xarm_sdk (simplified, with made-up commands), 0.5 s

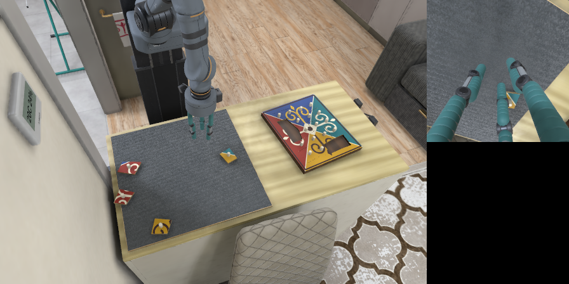R 496 43 80, 0 -2 -100, -93 37 -1, 44. Base. Camera 1136 -127 921, -56 19 -81, 32 95 0
arm.set_servo_cartesian([496.1, 43.1, 79.6, -179.5, -1.0, -111.7])
arm.set_gripper_position(290)
base.move(0.0, 0.0, 0.0)

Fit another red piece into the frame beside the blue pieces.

arm.set_servo_cartesian([506.1, -105.2, 78.3, -178.8, -1.6, -116.7])
